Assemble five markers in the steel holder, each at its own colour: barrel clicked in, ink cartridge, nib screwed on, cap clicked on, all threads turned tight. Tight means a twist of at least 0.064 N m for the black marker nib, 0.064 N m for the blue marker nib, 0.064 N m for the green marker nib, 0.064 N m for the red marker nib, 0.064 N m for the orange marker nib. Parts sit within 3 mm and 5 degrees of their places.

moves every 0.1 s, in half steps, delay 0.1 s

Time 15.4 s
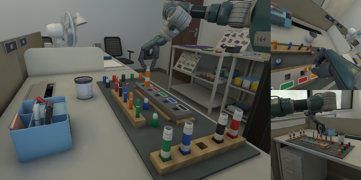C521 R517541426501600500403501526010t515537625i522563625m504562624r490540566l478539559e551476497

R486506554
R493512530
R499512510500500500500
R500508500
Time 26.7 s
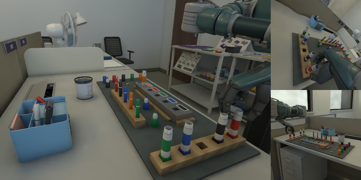C521 R570552342500600500404500528036t515521624i524572625m507573626r490540566l478539559e556491405

Rt500506500i497495500m497493499
Rt500511500i498496500
Rt500511500i499491498m498491497
Rt501511500i500491498m500491497
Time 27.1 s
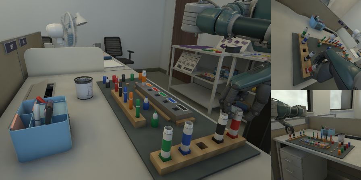C521 R570552342500600500404500528024t515528624i522569625m504567625r490540566l478539559e556491405

Rt502511499i500491498m500491496
Rt502512498i499493498m500492496
Rt501515497i499492498m501491496
Rt500518495m501492496
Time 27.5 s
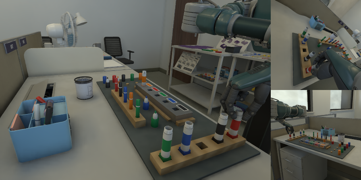C521 R570552342500600500404500528011t517535625i522561624m504560622r490540566l478539559e556491405

Rt500518494
Rt499519494
hold
hold
R501478501
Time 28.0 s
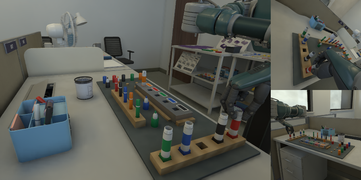C521 R570552342500600500404500528010t516536625i522561624m504561622r490540566l478539559e556491405

R499458504
R487446524
R471448548
R456466569
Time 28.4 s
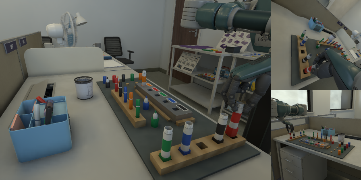C521 R569545344500600500404500528010t516536625i522561624m504561622r490540566l478539559e554487407

R449486582500498500500e460446579
R444498589e466416587
R444496589e474420588
R446498587e477450593
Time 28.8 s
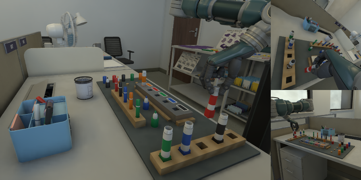C521 R558541360500600500404500527010t516536625i522561624m504561622r490540566l478539559e546475423

R444498586e484454592
R444498586e488464596
R447496586e492478598
R447498586501498501500
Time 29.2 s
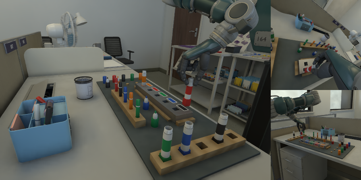C521 R547541378500600500404500527010t516536625i522561624m504561622r490540566l478539559e543465443

R446498585
R446498585
R446496585e512514606
R446496587
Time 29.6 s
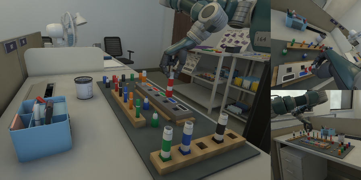C521 R535541397500600500403500526010t516536625i522561624m504561622r490540566l478539559e543464465

R447498586
R451498576
R460500562501498501500
R476506541
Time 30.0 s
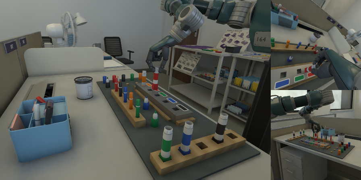C521 R524540414500600500403500526010t516536625i522561624m504561622r490540566l478539559e547467486

R489512523
R496510507
R500506500
hold
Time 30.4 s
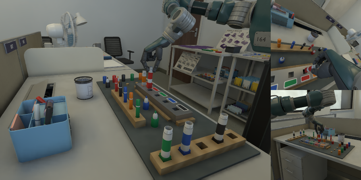C521 R520542420500600500403500525010t516536625i522561624m504561622r490540566l478539559e550468492

hold
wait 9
R503500497
hold
hold
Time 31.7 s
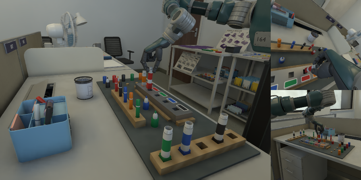C521 R520543420500600500403499525010t516536625i522561624m504561622r490540566l478539559e549469492

hold
R504500499499496499500
R504502499497492497500
R503502500497490494500
R503502500497490494500
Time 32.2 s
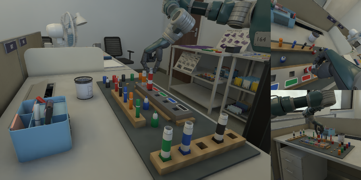C521 R520543420501600499403501523010t516536625i522561624m504561622r490540566l478539559e550469493

R501504499497492497500
R503506497
R504506499
R503508500
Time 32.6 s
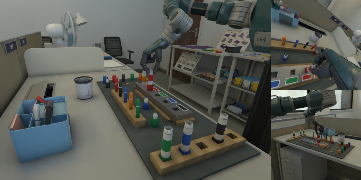C521 R521544420503600498402504517010t516536625i522561624m504561622r490540566l478539559e551470495

R503512500
R501518499
R503520497
R504520499
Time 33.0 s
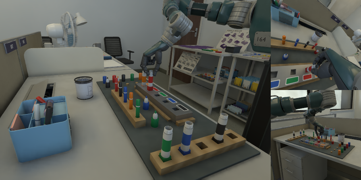C521 R520547420503600498402503517010t516536625i522561624m504561622r490540566l478539559e550471494

R503518500501500499500
hold
hold
hold
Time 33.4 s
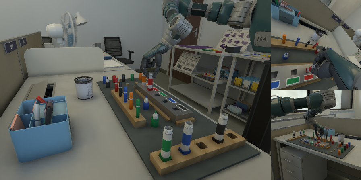C521 R520549420503600498402503517010t516536625i522561624m504561622r490540566l478539559e550472494

Rt500509497i500496499m500496498
Rt499500500i500499500m500499500
Rt500499500i500501500m500501500
Rt500499500i500502500m500502500
Rt500499500i500503500m500503500
Rt500498499i500503500m500503500
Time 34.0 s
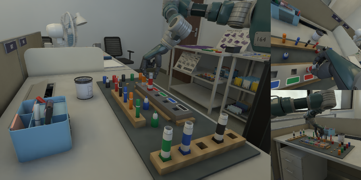C521 R520550420504600498402504517014t516533626i522563624m503563622r490540566l478539559e550472494

Rt500488499i500510501m501510502
R503498500t499488499i501510501m502511503
Rt499491499i501507500
Ri501501500m502502501
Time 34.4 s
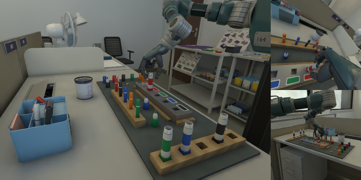C521 R521550420504600498402504517035t515523625i523573625m505573624r490540566l478539559e550472494

R501490499501502501500i501498500m501499500
R504474499501506504500m501497500
R509460497501510504500e500478492
R517456497501512504500t500501500
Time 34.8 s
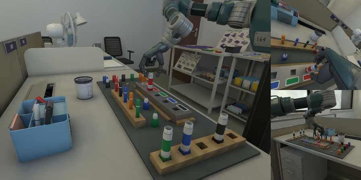C521 R521547420502600499402502520035t515522624i524572625m506572625r490540566l478539559e550471493

R525466494501510504500
R530488493
R525506494
R514516497
